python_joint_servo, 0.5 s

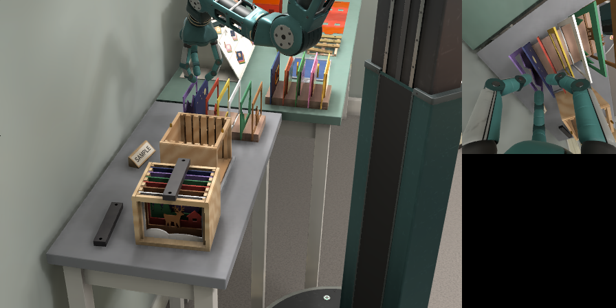R joints 68 16 87 -21 -69 -147, 215 -431 952, 0 0 -100, 16 99 0, 29, tips 0 -23 152, 19 11 152, -19 11 152. Torso joints 841. Base. Camera 897 1056 1673, -40 -76 -51, -89 46 0
arm.servo_j([1.186, 0.277, 1.525, -0.365, -1.205, -2.569])
arm.gripper.move(0.029)
arm.move_thumb(0.000, -0.023, 0.152)
arm.move_index(0.019, 0.011, 0.152)
arm.move_middle(-0.019, 0.011, 0.152)
torso.move(0.841)
base.move(0.000, 0.000, 0.000)

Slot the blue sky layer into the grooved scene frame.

arm.servo_j([1.181, 0.273, 1.472, -0.382, -1.157, -2.533])
arm.gripper.move(0.019)
arm.move_thumb(0.000, -0.018, 0.152)
arm.move_index(0.016, 0.009, 0.153)
arm.move_middle(-0.016, 0.009, 0.153)
